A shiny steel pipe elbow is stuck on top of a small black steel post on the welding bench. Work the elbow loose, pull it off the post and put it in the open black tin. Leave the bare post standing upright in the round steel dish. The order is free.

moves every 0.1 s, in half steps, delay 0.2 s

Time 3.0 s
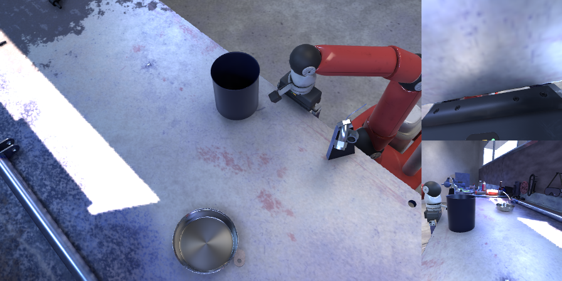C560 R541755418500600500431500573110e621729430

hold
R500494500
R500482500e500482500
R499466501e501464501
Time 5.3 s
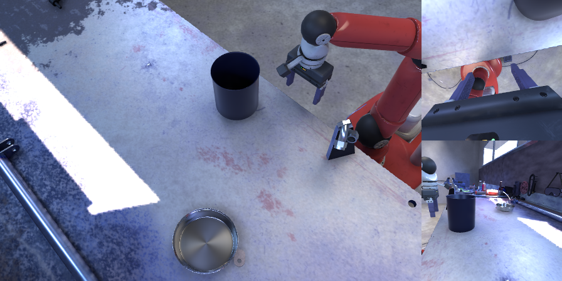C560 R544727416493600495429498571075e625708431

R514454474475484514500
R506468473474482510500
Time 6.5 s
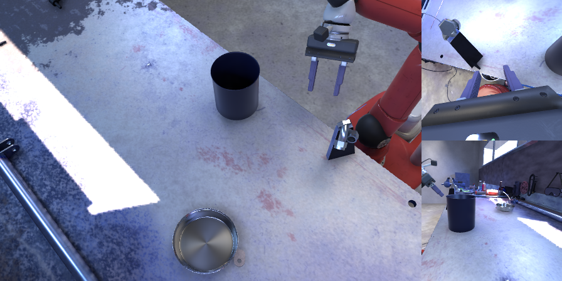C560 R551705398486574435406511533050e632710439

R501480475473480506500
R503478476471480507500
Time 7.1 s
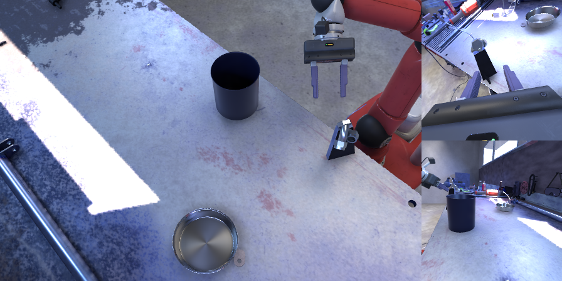C560 R553698390500549413401510505050e629710443

R505480479474480507500
R507482481476482506500
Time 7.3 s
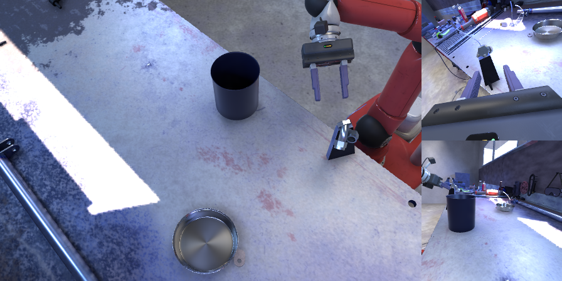C560 R554695387506539408400507496050e628710444

R504484486480486505500
R502490490487490504500
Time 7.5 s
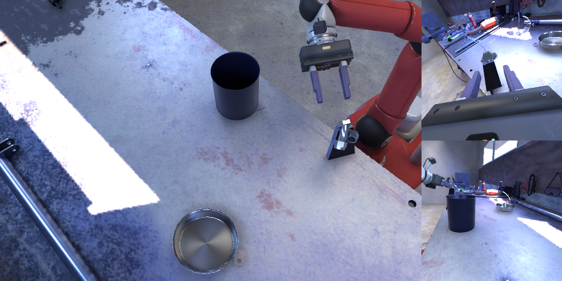C560 R554693384513530406401504488050e627710444

hold
hold
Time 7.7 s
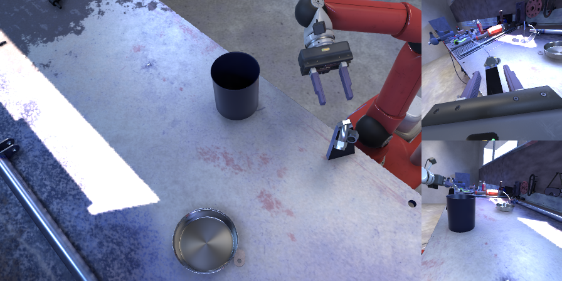C560 R555691383518523404402501482050e625709445

hold
R502504485
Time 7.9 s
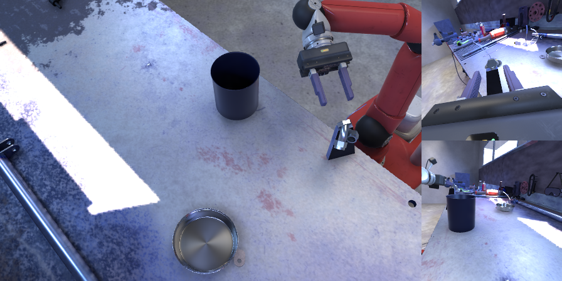C560 R555691382519521404402500480050e625709445

R505510469
R507514456e507500493
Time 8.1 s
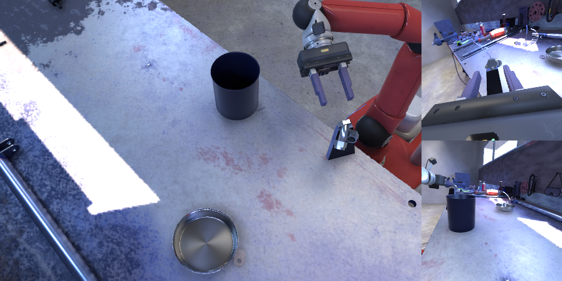C560 R555691382519521404402500480050e625709445

R508514455
R508512458
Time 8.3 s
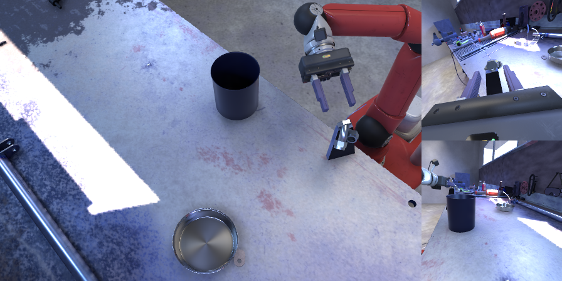C560 R556692378519521404402500480050e625709445

R506510468
R504508475
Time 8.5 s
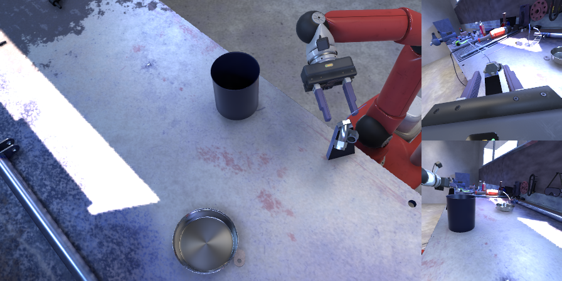C560 R557694372519521404402500480050e626709444

R503506479
hold
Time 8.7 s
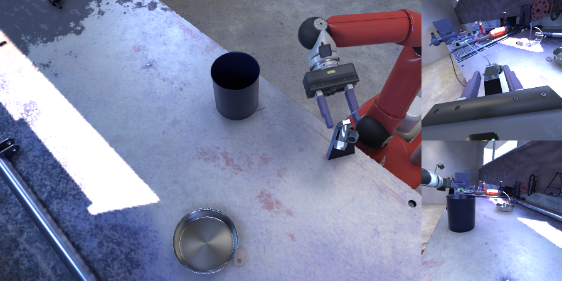C560 R558695369519521404402500480050e627709444

R500500497
R500500500500500500460
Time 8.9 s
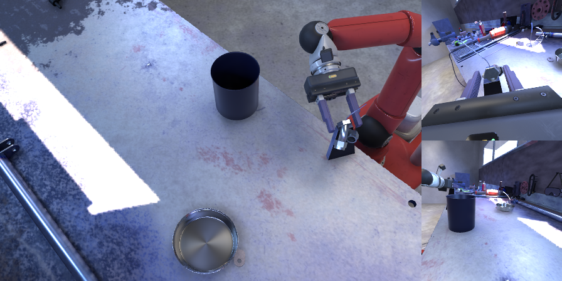C560 R558695367519521404402500480050e627710444

R499500501500500500460
R499500501500500500460
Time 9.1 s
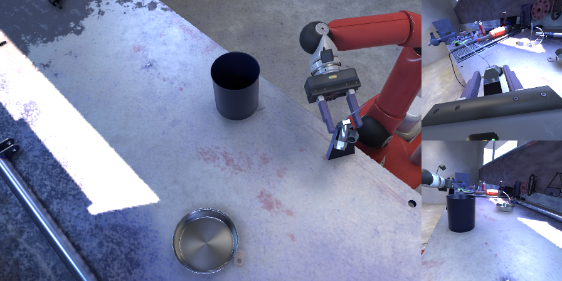C560 R558695367519521404402500480050e627710444

R499500501500500500467
hold
